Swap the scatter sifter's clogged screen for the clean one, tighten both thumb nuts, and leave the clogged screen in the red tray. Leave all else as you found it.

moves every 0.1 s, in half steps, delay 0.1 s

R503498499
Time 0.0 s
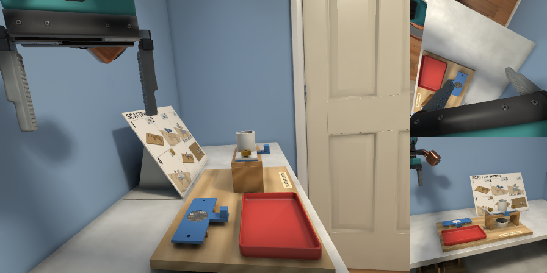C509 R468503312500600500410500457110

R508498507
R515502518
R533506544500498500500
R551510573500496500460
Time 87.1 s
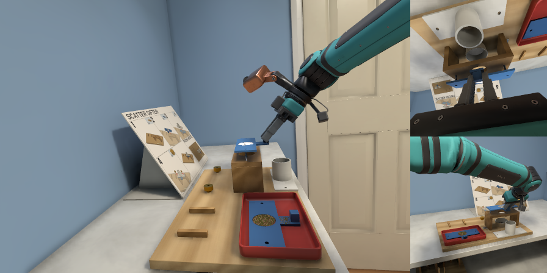C509 R538533413435575512481500402017

R499498497
hold
hold
hold
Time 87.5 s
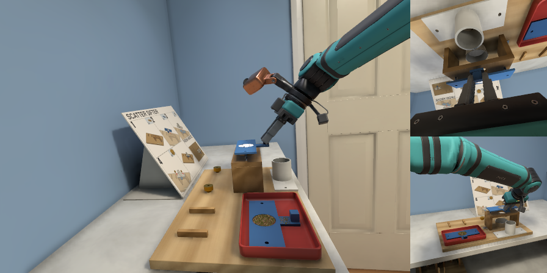C509 R538534413435575512481500402017

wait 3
R500498500
R498498499
hold
R498498496
hold
R500498496
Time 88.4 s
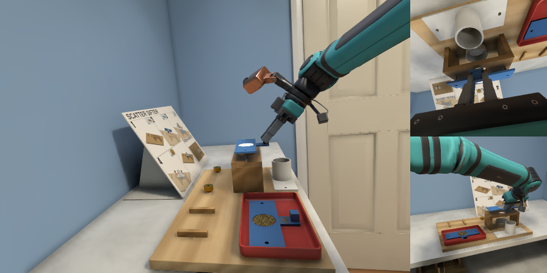C509 R538534413435575513481500402017

hold
R501498498
R503498499
hold
R500498500
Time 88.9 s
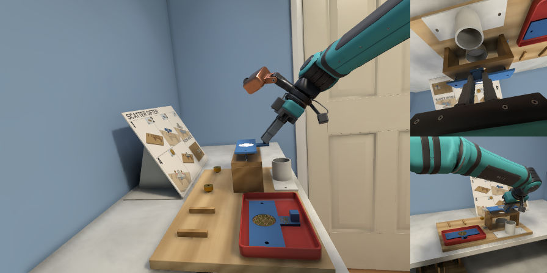C509 R538534412435575512481500402017

hold
hold
R499498497
hold
hold
R499496497
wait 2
R499496497
hold
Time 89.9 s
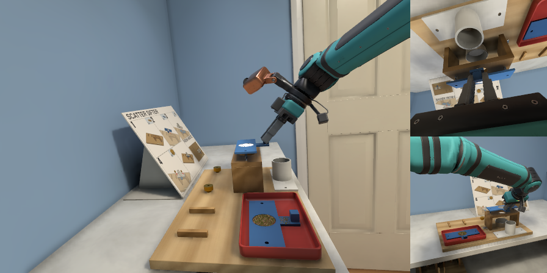C509 R538534412435575512481500402017

hold
R499498497
R499502497
R499506497
R499508497
R499510497
R499510497
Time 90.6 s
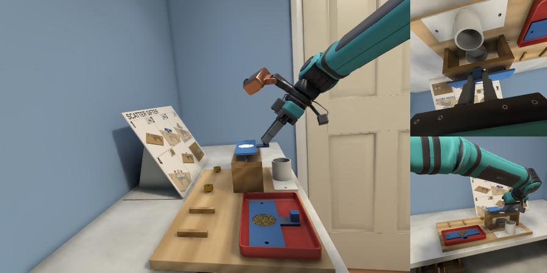C509 R538535412435575513481500402017

R499510497
R499510497
R499510497
R499510497
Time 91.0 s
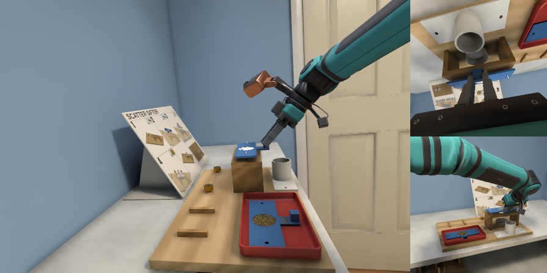C509 R538537412435575513481500402017

R499510497
R499508497
R499506497
hold
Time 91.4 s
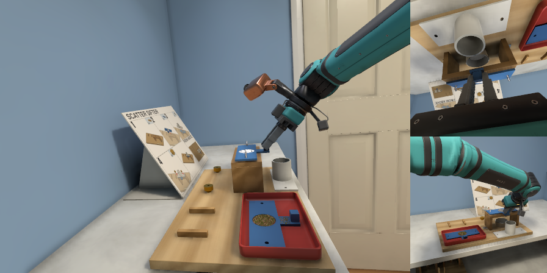C509 R538539412435575513481500402017

hold
hold
R498498499500500500517
hold
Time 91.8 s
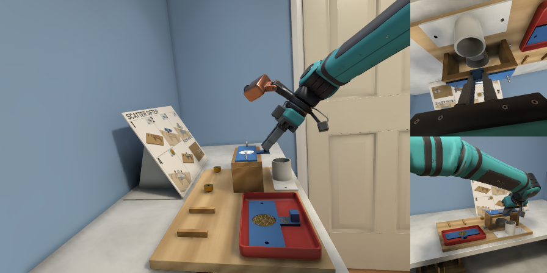C509 R538540412435575513481500402017

hold
R501498498
R504498498
R512496495
R525492493
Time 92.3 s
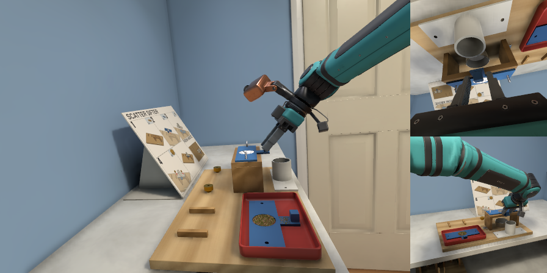C509 R538540412435575513481500402034

R549494487
R573500482501500503540
R588516479501500503540
R585532480501502503532
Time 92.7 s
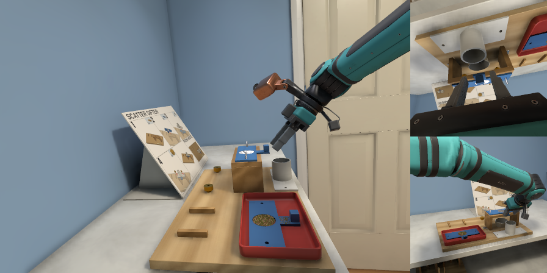C509 R546539411434574513481500402057

R564538484
R538534490
R516520496500500500500
hold
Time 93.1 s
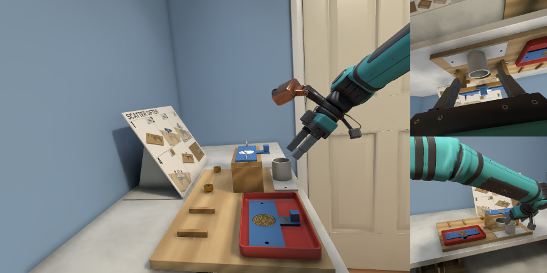C509 R557545409433573514480500402078

R501502498
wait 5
R501500498
hold
hold
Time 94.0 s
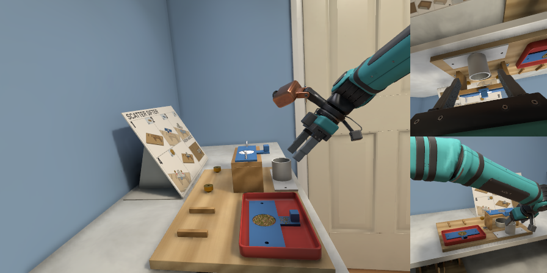C509 R557546409433573513480500402078

hold
R491506500
R483514502
R468530505
R459542507
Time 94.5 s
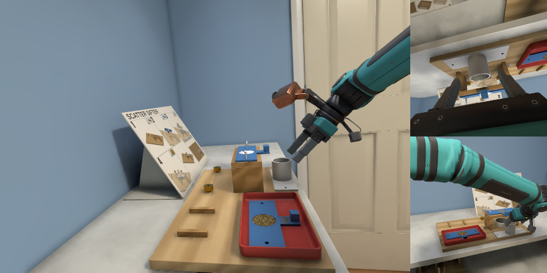C509 R556548409433573513480500402078

R455546507
R460542505
R470530504
R480518503
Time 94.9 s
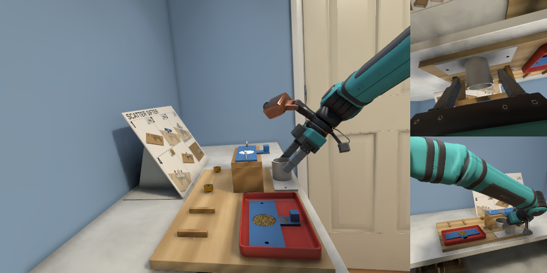C509 R549555410433573513480500402078

R490508501
hold
hold
R499498497502500501462
